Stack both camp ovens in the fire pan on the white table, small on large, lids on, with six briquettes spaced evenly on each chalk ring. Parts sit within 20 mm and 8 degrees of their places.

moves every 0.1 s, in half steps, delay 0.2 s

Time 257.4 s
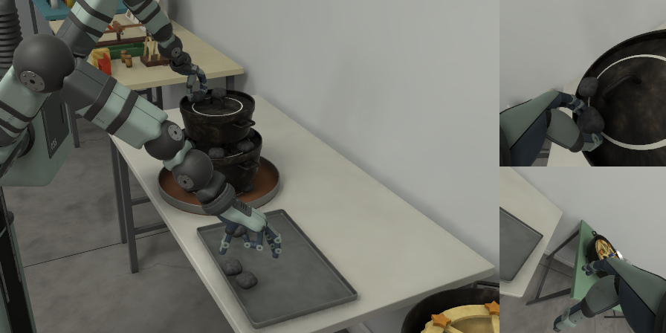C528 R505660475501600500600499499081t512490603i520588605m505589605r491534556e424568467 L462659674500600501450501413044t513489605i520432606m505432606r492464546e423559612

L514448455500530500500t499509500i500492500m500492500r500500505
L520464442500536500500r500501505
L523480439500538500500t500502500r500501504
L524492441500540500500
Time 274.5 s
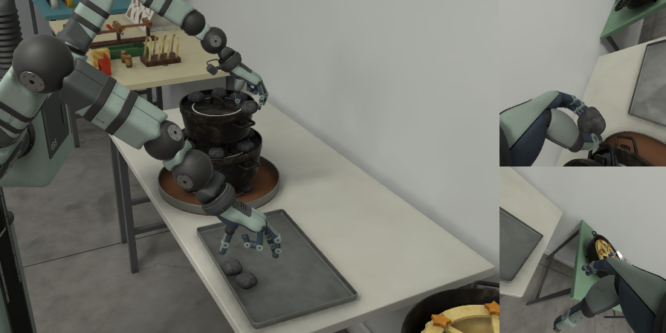C528 R505660475501600500600499499081t512490603i520588605m505589605r491534556e423568467 L503648629500600500400500508040t512488605i520436606m506436605r491464547e418560626

L453494538500538500500
L448498538500540500500
L446500537500540500500
L441500535500538500500
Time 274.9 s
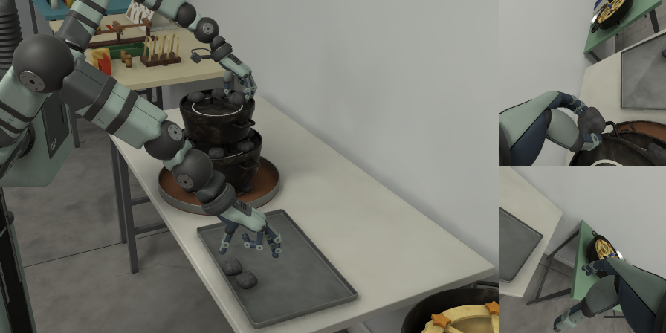C528 R505660475501600500600499499081t512490603i520588605m505589605r491534556e423568467 L494646638500600500406500535040t512488605i520436606m506436605r491464547e411561636

L435500532501538502500
L433500531501540502500
L430502530500540500500e489504515
L429510528500538500500e500502506
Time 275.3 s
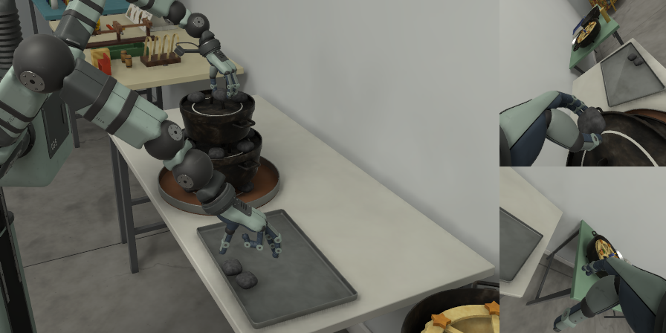C528 R505660475501600500600499499081t512490603i520588605m505589605r491534556e423568467 L482646646499600500420499560040t512488605i520436606m506436605r491464547e405562644

L431520526500536500500e515506500
L442538521501530502500e530516501
L455550516501522502500e535522506
L473550509500514500500e530522510
